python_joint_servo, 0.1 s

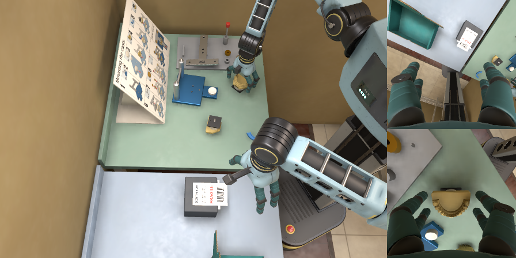R joints 7 105 -66 122 -113 34 104, 224 -439 43, -1 1 -100, -34 94 1, 86, tips 18 -51 131, 19 51 131, -19 51 131, -19 -51 131. L joints 109 13 -94 70 -73 97 -33, 519 31 386, 0 0 -100, 0 -100 0, 112, tips 19 66 131, 19 -66 131, -19 -66 131, -19 66 131. Torso joints 851. Camera 774 197 1139, -22 -42 -88, -90 43 2
right.servo_j([0.130, 1.825, -1.150, 2.129, -1.973, 0.591, 1.822])
right.gripper.move(0.086)
right.move_thumb(0.018, -0.051, 0.131)
right.move_index(0.019, 0.051, 0.131)
right.move_middle(-0.019, 0.051, 0.131)
right.move_ring(-0.019, -0.051, 0.131)
left.servo_j([1.895, 0.230, -1.639, 1.216, -1.277, 1.686, -0.578])
left.gripper.move(0.112)
left.move_thumb(0.019, 0.066, 0.131)
left.move_index(0.019, -0.066, 0.131)
left.move_middle(-0.019, -0.066, 0.131)
left.move_ring(-0.019, 0.066, 0.131)
torso.move(0.851)

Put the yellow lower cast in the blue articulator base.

right.servo_j([0.126, 1.807, -1.155, 2.117, -2.001, 0.590, 1.841])
right.move_thumb(0.019, -0.051, 0.131)
right.move_index(0.019, 0.052, 0.131)
right.move_ring(-0.019, -0.052, 0.131)
left.servo_j([1.895, 0.233, -1.639, 1.220, -1.277, 1.686, -0.578])
